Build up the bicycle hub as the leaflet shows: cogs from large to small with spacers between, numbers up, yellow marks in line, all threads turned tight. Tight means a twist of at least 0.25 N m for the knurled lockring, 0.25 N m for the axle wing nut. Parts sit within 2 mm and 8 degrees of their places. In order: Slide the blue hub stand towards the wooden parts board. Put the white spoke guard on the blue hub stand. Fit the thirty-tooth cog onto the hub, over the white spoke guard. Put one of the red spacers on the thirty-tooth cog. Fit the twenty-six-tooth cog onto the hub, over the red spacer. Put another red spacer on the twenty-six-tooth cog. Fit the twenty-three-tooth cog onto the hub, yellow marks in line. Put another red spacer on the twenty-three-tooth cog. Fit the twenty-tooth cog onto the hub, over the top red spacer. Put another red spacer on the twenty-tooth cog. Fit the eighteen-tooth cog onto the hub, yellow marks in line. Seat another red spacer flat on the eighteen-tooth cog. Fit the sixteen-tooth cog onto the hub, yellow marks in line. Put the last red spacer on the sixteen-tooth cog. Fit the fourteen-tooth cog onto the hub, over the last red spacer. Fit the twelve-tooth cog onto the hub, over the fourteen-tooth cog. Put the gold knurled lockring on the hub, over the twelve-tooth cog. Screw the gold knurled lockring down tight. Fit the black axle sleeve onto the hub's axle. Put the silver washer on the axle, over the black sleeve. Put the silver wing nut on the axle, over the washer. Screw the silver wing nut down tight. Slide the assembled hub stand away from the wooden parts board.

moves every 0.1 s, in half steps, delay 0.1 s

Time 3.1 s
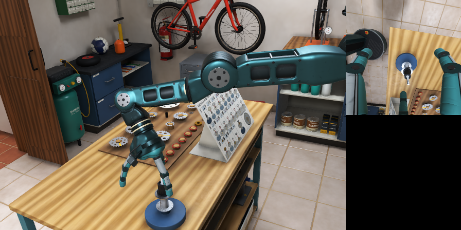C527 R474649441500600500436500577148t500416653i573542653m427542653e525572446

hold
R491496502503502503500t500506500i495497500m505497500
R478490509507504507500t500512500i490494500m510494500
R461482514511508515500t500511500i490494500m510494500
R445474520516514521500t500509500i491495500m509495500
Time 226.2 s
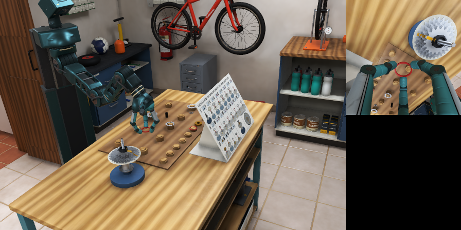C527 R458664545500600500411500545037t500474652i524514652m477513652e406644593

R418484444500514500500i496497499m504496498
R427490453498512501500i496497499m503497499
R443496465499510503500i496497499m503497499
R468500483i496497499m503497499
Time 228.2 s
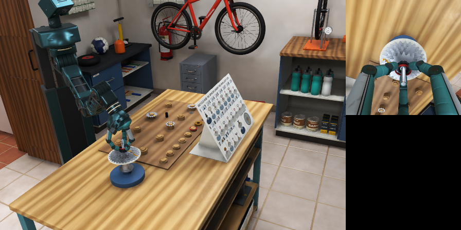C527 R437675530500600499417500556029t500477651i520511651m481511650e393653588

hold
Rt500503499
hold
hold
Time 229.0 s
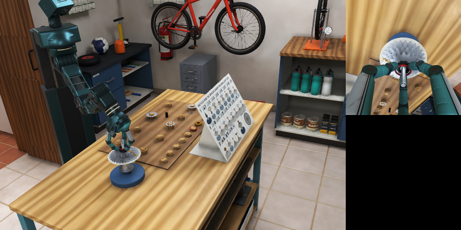C527 R437675530501599511417495556027t500478651i519511651m481511650e392647584

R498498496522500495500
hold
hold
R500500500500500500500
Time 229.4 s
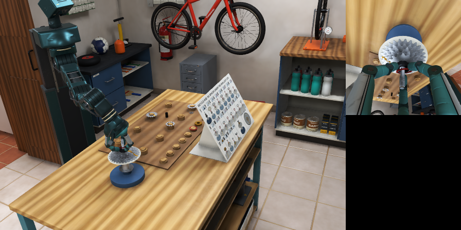C527 R436675529504596527417488554025t500478651i518510651m482510650e390636580

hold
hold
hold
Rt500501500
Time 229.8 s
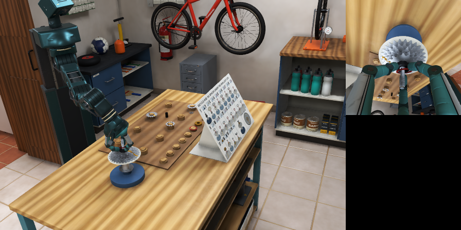C527 R436675529504596527417488554025t500478651i518510650m482510650e390636580

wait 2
Rt500499501i501501501m498501501
R499498503t500493501i507504502m493504502
R500498504493492499500t500485501i514508502m486508502
R500500504484482500500t500484500i515509501m486508501
R501500506478476501500t500489500
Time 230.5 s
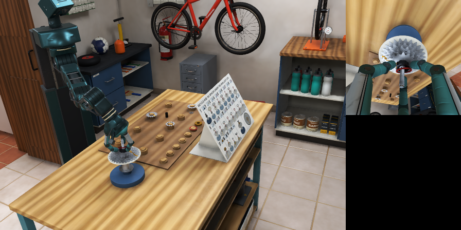C527 R436675530504597524415491551045t500468652i526515652m473515652e390638580

R502498508476474502500m495503500
R502496508478472501500
R501496506479474500500
R500498504484482500500
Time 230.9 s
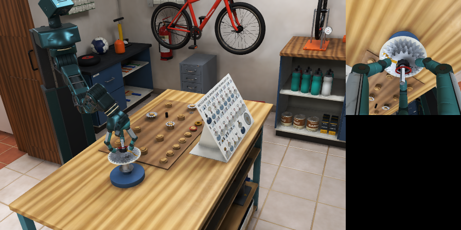C527 R437674531500600507406498535062t500461652i534520652m466519652e391647583

R501500502491490500500
R501500502496494500500
hold
hold
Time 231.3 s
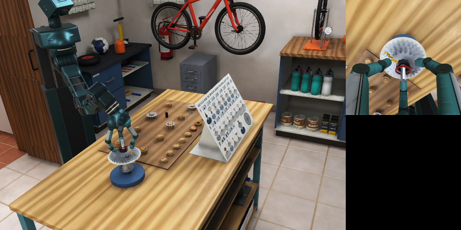C527 R437674531500600500404500527062t500461652i534520652m466519652e392650585

hold
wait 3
R499506498
R499512498
R500514500
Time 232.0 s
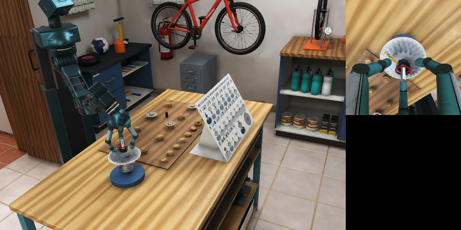C527 R437674531500600500404500527062t500461652i534520652m466519652e391651585

R500512500
R502508499
R501504497
R502500495
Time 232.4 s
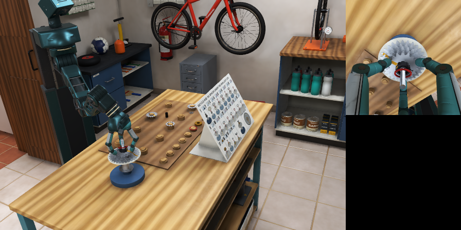C527 R437677531500600500404500527062t500461652i534520652m466519652e391652586

R501500493
R501500493
R502500492
R502500492
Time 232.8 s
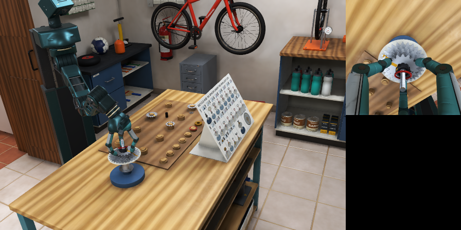C527 R437677530500600500404500527063t500461652i534520652m465520653e391651585

hold
R502500495m504498499
R502500495m505497499
hold
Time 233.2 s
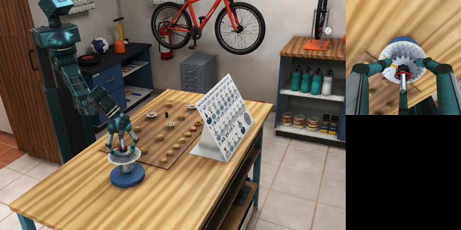C527 R437677529500600500404500527065t500461652i534520652m462522653e391649585

R500496500m507496499
R499488503m508495499
R499480507m509495498
R499474507m509495498
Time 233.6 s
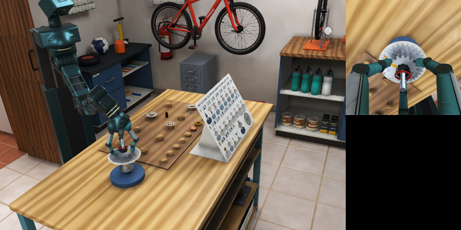C527 R437676529500600500404500527065t500461652i534520652m463521653e391649585

R498474508m504498499
R498482505m498501501
Rm496502501
Rm496502501
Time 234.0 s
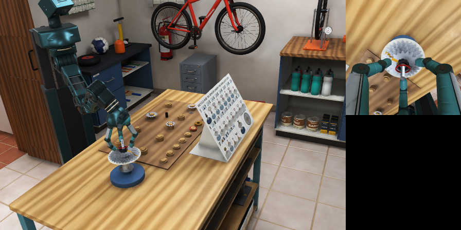C527 R437671530500600500404500528059t500461652i534520652m470517652e392648584

hold
hold
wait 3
Rt500511502i494496502m502499500
hold
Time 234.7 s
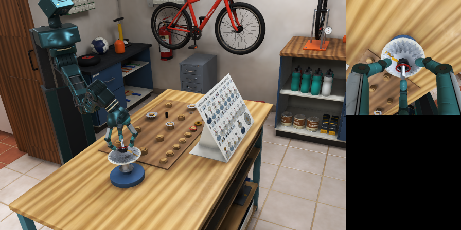C527 R437671530500600500404500527062t500461652i534520652m466519653e392648584

Rt500512501i493496502
Rt500514499i491495500
Rt500511498i490494499
Ri489494498
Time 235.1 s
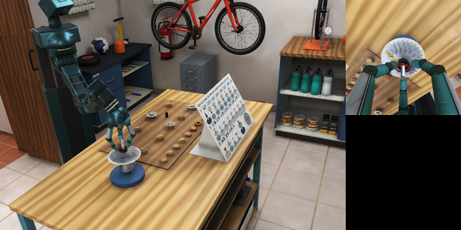C527 R437671530500600500404500527042t500478654i525514654m468518652e392648584

hold
Ri495497499
hold
hold
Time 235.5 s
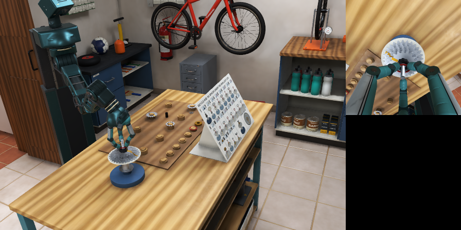C527 R437671530500600500404500527032t500482652i516509653m468518652e392648584

R500502504490502498500
R498504510482502496500
R498506513477500494500
R498506513477500494500
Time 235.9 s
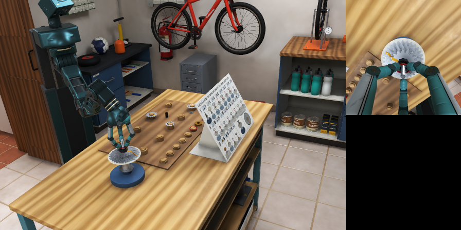C527 R437672531502600491404505528032t500482652i515509653m468518652e392653586

R498506510482500496500
R498504505487500498500
R499502503
hold
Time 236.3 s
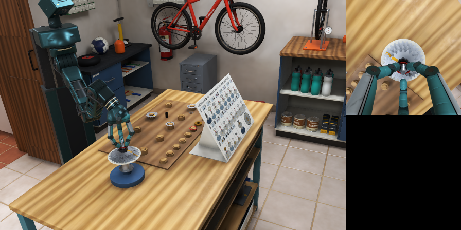C527 R436673533505598479404511527032t500482652i515509653m468518652e391662591

R500500500500500500500
hold
hold
hold
